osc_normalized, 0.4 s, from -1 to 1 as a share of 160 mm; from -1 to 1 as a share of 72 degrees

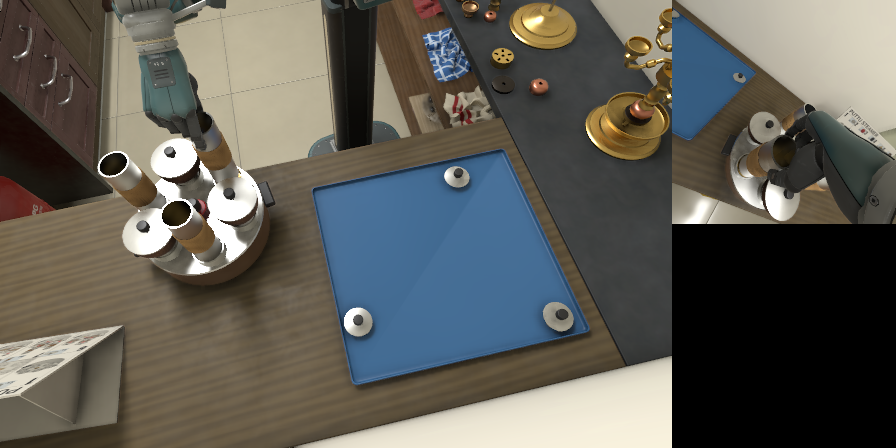R 320 -451 265, -1 0 -100, 98 -20 -1, 30, tips 16 15 124, 16 76 126, 6 45 63, -10 43 56, -22 42 51. Base. Camera 825 -373 811, -41 12 -90, 37 93 -5

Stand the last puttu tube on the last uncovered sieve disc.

[0.004, 0.004, -0.090, -0.001, -0.006, 0.000, 0.69, 0.000, 0.000, 0.000, 0.000, 0.000, 0.000, 0.000, 0.000, 0.000, 0.000, 0.000, 0.000, 0.000, 0.000, 0.000, 0.000, 0.000, 0.000]
